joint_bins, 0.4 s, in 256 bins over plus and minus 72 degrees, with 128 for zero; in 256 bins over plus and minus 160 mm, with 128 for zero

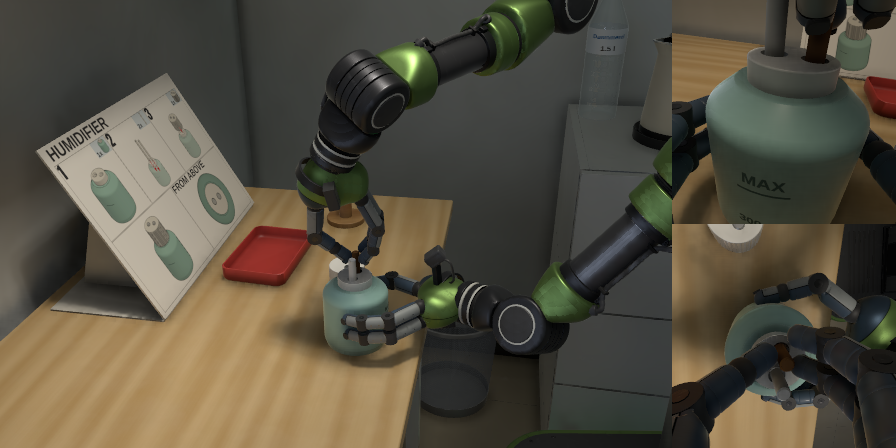R joints -42 28 57 -26 -71 -137, 510 108 133, -21 -18 -96, -98 0 21, 7, tips 0 -13 145, 12 11 147, -12 11 147. L joints -5 -2 41 134 -56 -59, 508 123 55, 99 -4 -11, -4 -100 0, 82, tips 0 51 145, 12 -48 146, -12 -49 146. Torso joints 753. Base. Camera 475 941 589, 6 -89 -44, -100 -5 -4

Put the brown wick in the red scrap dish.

128 128 128 128 128 128 0 128 130 128 128 126 128 128 127 127 128 128 128 128 128 128 136 128 128 128 128 128 128 128 128 128 128 128 128 128
